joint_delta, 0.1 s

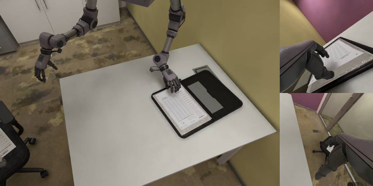R joints 5 15 98 14 -65 2, 512 -355 934, 0 0 -100, 100 0 0, 96, tips 15 -12 123, 26 105 124, 5 106 125, -16 106 122, -40 102 103. L joints -42 -1 82 -99 -50 135, 173 355 808, 26 39 -88, -48 -74 -47, 55, tips 15 -10 124, 23 -72 126, 5 -87 125, -14 -87 122, -36 -87 109. Torso joints 600. Base. Camera 975 543 1811, -54 -29 -79, -46 89 -1

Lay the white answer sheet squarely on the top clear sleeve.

L498499503500500499502t500500500i500497500m500500500r500500500l500500500 B500500500
